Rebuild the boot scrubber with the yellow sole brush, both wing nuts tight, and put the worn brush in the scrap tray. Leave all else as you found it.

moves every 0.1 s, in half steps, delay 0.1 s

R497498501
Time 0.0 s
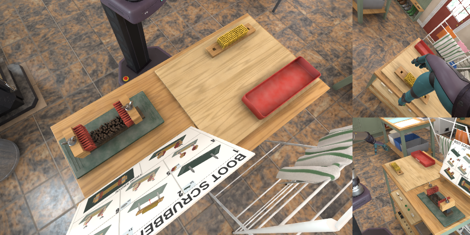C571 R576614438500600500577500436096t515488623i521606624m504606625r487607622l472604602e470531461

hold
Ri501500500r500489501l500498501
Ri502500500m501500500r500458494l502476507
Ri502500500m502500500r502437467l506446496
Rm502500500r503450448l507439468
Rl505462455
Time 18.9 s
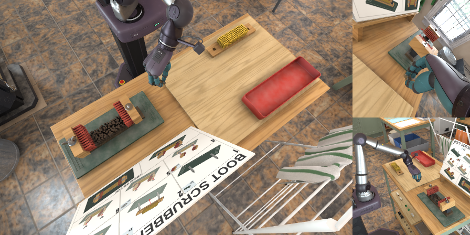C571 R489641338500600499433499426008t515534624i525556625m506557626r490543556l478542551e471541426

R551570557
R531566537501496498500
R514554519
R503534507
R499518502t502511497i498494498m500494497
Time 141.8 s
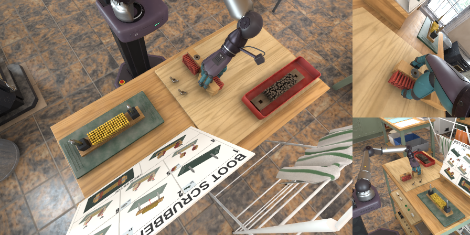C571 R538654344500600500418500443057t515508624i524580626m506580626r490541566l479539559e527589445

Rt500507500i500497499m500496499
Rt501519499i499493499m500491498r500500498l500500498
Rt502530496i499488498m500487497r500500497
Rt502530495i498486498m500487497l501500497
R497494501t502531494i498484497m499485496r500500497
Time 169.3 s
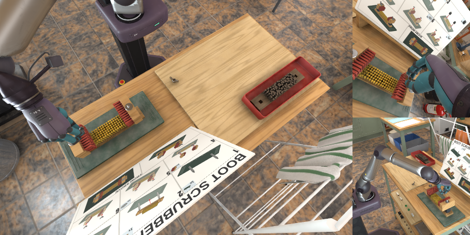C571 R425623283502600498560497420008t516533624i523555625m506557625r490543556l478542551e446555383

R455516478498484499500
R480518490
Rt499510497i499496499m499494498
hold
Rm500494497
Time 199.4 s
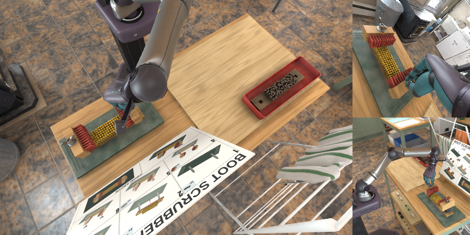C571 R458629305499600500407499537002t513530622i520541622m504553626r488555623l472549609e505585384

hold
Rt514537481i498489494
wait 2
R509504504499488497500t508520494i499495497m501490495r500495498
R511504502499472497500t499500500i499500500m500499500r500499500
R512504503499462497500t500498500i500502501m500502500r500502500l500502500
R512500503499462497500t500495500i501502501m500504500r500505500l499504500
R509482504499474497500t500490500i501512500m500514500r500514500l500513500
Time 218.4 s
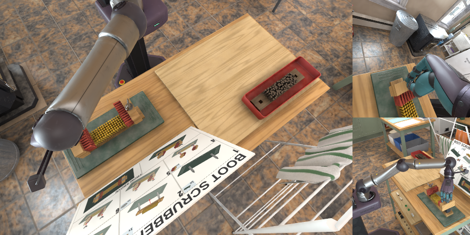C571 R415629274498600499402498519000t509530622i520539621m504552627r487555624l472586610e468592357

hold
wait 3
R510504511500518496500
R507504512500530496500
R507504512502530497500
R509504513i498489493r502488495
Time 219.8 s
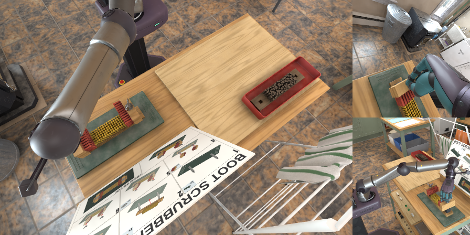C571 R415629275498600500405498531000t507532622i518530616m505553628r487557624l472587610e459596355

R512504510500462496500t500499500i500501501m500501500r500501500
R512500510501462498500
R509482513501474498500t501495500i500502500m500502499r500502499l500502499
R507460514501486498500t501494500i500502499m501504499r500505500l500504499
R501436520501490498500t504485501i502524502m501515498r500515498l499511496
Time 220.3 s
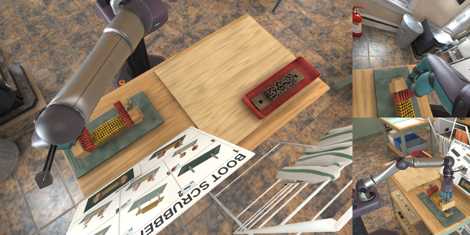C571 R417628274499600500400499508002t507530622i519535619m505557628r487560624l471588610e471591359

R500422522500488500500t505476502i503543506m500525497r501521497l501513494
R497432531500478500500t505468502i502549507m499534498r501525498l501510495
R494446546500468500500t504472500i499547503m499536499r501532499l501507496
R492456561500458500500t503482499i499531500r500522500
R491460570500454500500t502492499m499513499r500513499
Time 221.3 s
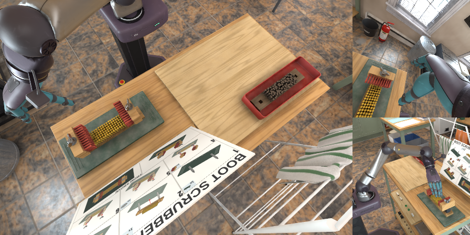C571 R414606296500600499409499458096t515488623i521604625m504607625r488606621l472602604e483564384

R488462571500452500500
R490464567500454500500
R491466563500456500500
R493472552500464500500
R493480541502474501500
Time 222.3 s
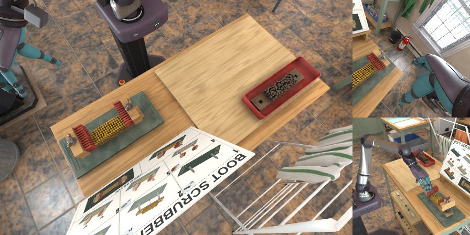C571 R411596314500600499436499423096t515488623i521604625m504607625r488606621l472602604e472544413

hold
hold
hold
hold
hold
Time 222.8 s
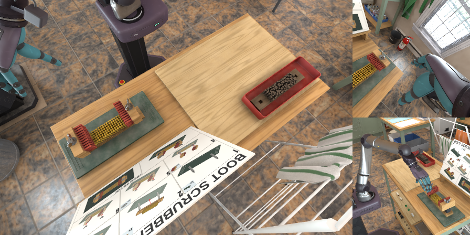C571 R411596314500600499436499423096t515488623i521604625m504607625r488606621l472602604e472544413

hold
hold
hold
hold
hold
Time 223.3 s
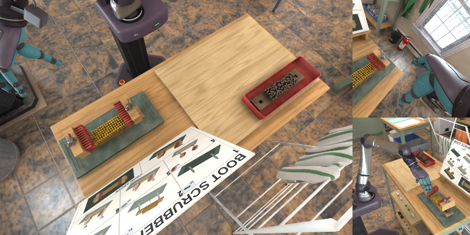C571 R411596314500600499436499423096t515488623i521604625m504607625r488606621l472602604e472544413

done
